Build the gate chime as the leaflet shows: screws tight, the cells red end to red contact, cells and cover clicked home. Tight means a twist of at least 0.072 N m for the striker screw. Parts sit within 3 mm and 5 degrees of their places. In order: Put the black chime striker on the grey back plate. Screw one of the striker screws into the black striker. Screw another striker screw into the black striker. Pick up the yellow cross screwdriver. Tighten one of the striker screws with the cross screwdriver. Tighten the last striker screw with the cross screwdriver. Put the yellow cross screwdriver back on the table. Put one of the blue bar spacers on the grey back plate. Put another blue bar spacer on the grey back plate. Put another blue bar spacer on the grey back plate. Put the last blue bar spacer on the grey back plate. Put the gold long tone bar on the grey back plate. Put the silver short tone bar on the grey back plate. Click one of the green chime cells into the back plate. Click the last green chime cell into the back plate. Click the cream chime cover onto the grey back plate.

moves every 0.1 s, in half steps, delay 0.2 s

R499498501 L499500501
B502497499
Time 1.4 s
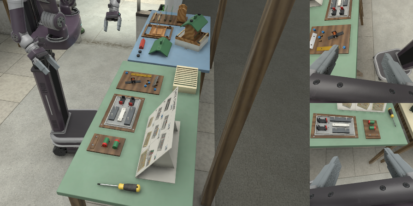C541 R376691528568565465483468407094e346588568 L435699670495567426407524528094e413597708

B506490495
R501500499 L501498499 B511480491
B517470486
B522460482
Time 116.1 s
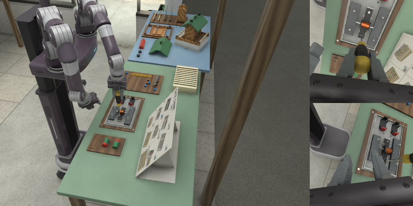C541 R428733510516578561591465522042e411620488 L461722511499600501599501485028e435626562

L497502503499560501500
L496502504500554503500
L496502504501536501500
hold
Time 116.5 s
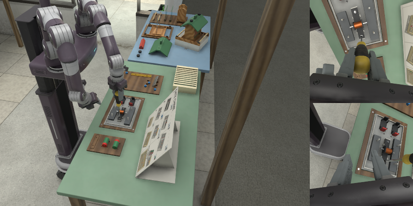C541 R428733510516578561591465522042e411620488 L461722511500600501577501437029e434626562

hold
R497498503500500500506 L496498504501496501500
L496494504501490501500
R500494503499498499500 L496490504
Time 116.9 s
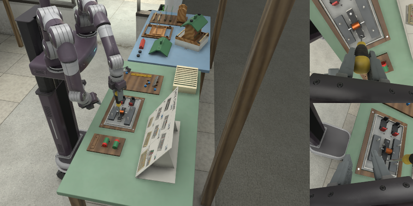C541 R428733510516578561591465522042e411620488 L461722511500600502568501427028e434626561

R499490504496492499500 L497486506
R496482504491474498500 L499474507499500499500
R494474503486452495500 L501462511497504494500
R494474503480432490500 L500464527493518481500
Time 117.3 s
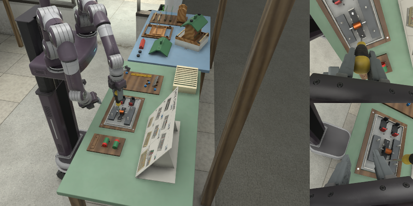C541 R428732510514578561590465524048e412619489 L461720511500600502571502430028e434625562

R494480503478418486500 L501474544489534468500
R496482502477410484500 L501486552483550463500
R499484501478408483500 L500496551478558461500
R503486500479406481500 L495504550473562470500
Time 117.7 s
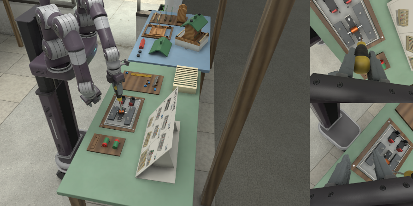C541 R428727510494586551566465566048e416612497 L462714516513599496561489421028e429615568

R504488498482406478500 L490506547469564480500
R507488498482406475500 L488508546469560493500
R508488500483406474500 L485508543466552504500e551480524
R511488499486406474500 L482508543463544517500
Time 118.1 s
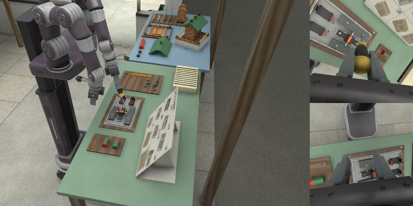C541 R428724510479594527502473596048e418606508 L461715527527591467516462409028e425608583

R513488501486406474500 L477508546459538528500
R516486503486406471500 L480506546455530538500
R517484508487406469500 L482504546451520542500
R520484510489406468500 L485502546451508542500
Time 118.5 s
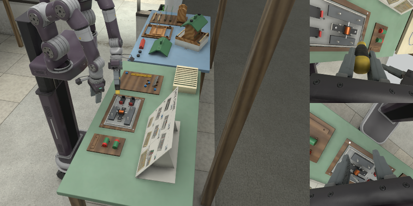C541 R430722509488599504435489575048e412601517 L458717536502579438491439421028e438607589

R520484510489408468500 L490502547454500539500
R520484510489408468500 L495504541466496529500
R522484512490408467500e524482473 L497506533481494515500
R522484517491408465500 L499506518492496506500
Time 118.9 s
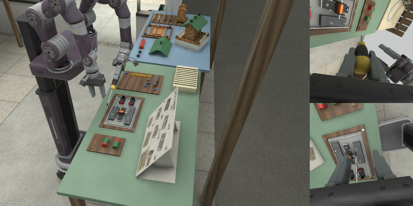C541 R435719511513599495402513515048e407596520 L454717546476550417506415448028e458621599

R521484516490408464500 L498504509
R518484519490410464500 L496502504500498500500
R519482520491412465500
R519484520493412464500
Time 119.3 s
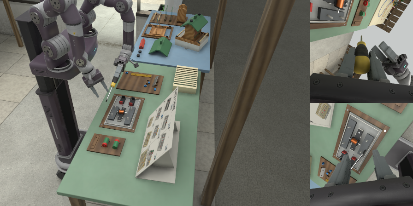C541 R440716514538592506421535449048e409594515 L454719551474540412514411456028e463627605

R518486522494412462500
R515486525497412462500
R513484525498414463500
R513486525500416462500
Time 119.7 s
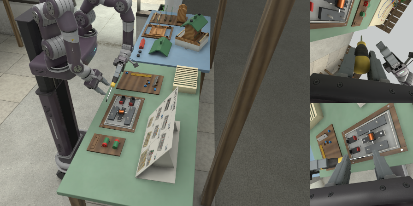C541 R444713519550581531480545413048e410597506 L454719551475540412514412456028e463627605

R511488526502416462500
R508490526505416464500
R507494525508418467500
R507502525513422468500
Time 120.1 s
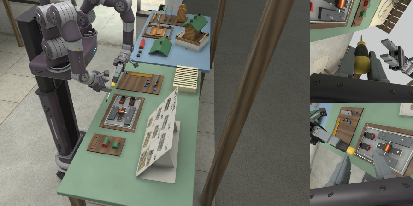C541 R448710524542568561547541422048e415602497 L454719551475540412514412456028e463627605

R505510524516426471500
R501520517513444480500
R499524510509464487500
R497518506504482493500
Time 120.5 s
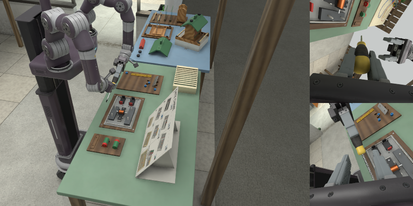C541 R449710529513554583589530466048e428612492 L454719551475540412514412455028e462627605

R496508504
hold
hold
hold
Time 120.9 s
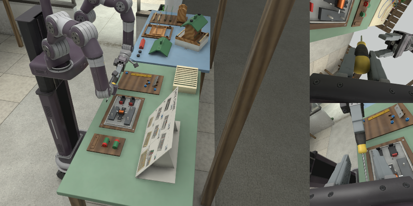C541 R449714530501550586596525484048e433619491 L454719551475540412514412456028e462627605

hold
hold
hold
R497500500
hold
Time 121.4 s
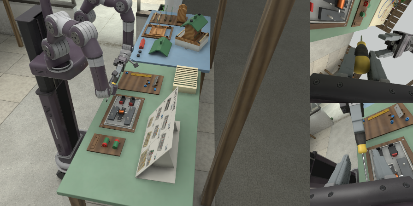C541 R449714530502550586595525484048e433619491 L454719551475540412514412456028e463627605

hold
hold
R499500507
R499504516
R501508525
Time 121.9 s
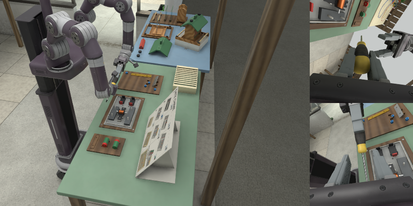C541 R449714530502550586595525483048e433619491 L454719551475540412514412456028e462627605

R502512534
R502514540
R499518540
R498518536
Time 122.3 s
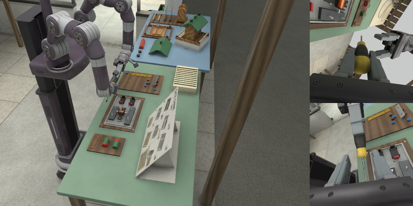C541 R450717535502550586595525484048e435620494 L454719551475540412514412455028e462627605

R499516531
R498512526
R498508520
R499506513
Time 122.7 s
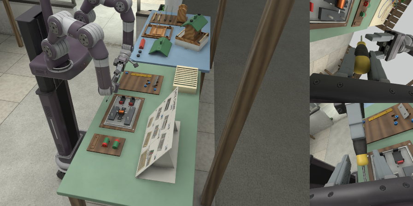C541 R450721543502551586595525484048e438623498 L454719551475540412514412456028e462627605

R498502509
hold
hold
R499500501
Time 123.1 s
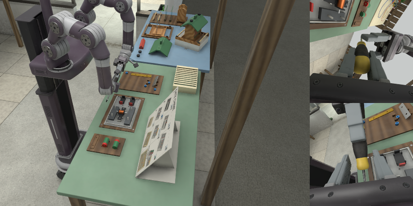C541 R450722545502551586595525484048e440624499 L454719551475540412514412456028e462627605

hold
R499498501500500500471
hold
hold
hold
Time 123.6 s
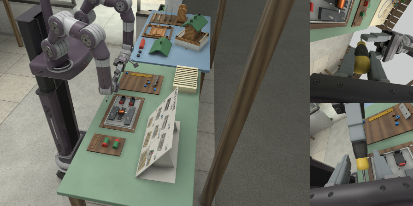C541 R450722545502551586595525483044e440625500 L454719551475540412514412456028e462627605

hold
R497498500500500500492
hold
hold
L499498501500500500516
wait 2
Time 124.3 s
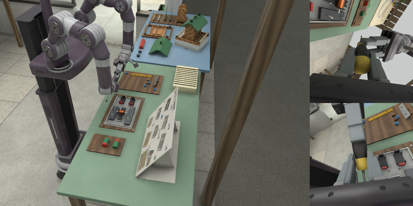C541 R450722545502551586595525483026e439624500 L454719551475540412514412456028e463627605

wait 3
L499498504
L500496508
L502492515
L504488522
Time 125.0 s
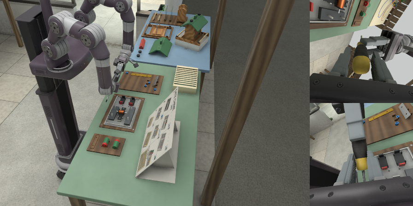C541 R450722545502551586595525483026e439624499 L454719551475540412514412456044e463627605

R499500499500502500500 L509480541
R501500493500504500500 L514472559500502497500
R503498479500510500500 L519468574502514483500
R508498461499516499500 L522468580504528469500
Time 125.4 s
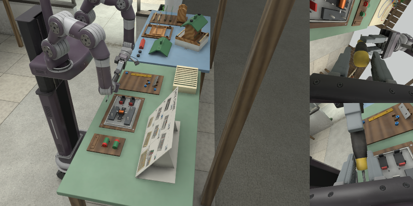C541 R450722545502551586595525483026e439625499 L456716557475540412515412455044e463625610

R514500434497524500500 L526478567506544452500
R518502411494532503500 L528490547510554439500
R522504393490536505500 L534500531511558434500
R524506381486538506500 L542506522509558433500
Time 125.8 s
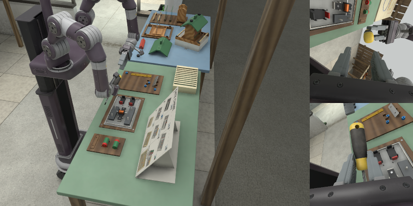C541 R452722536512551585593525472026e436625493 L461710572469549418487413453044e461616620

R522506377485538508500 L546512515509558433500
R522506377482536508500 L550516510509558433500
R522506377481536509500 L551516506509558433500
R524506376483538509500 L551516500511556434500
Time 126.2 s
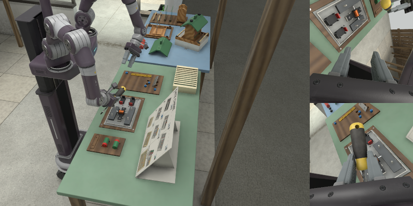C541 R457723512532558575580525446026e427623482 L469712577468570436431437465044e457610617

R524506376483538509500 L551518497510554436500
R521506376485538508500 L551518495508550440500
R522508377483538506500 L545514495506534457500
R524508376483536506500 L534510496505518477500
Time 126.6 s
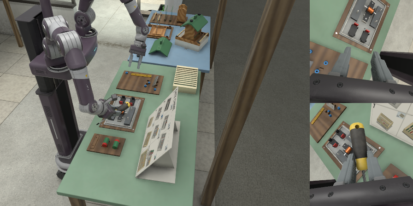C541 R462725486545569557561523424026e421622475 L481716577483587453402480499044e454608612

R522508377485536505500 L520506499501508490500
R521510376486536504500 L508502500
R521512376487536502500 L501500501
R519514374486536501500
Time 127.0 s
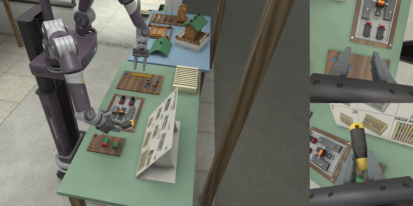C541 R467728459554576536538516409026e418625470 L489718576494591458401501517044e453609609

R519518377486536501500
R520522380486536498500
R520532383487534496500
R519542390489530498500
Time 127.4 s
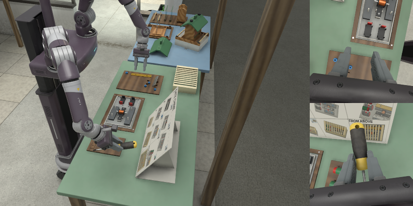C541 R471732433559579516514509401026e417633464 L489718575494591458401501516044e454610609

R514554410491524498500
R511564432493518496500
R505564459494510497500
R503558481496506499500
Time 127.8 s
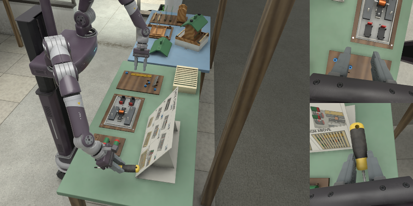C541 R475741410561579498493502400026e418649458 L489718575494591458401501516044e454610609

R503546494
R501532501
R500518503
R499508504
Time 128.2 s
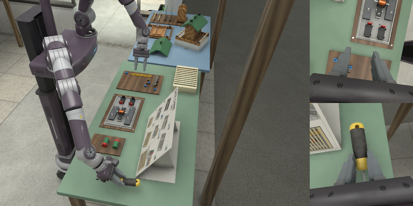C541 R476754403562578493488500401026e418665457 L489718575494591458401501516044e454610609

hold
hold
hold
hold
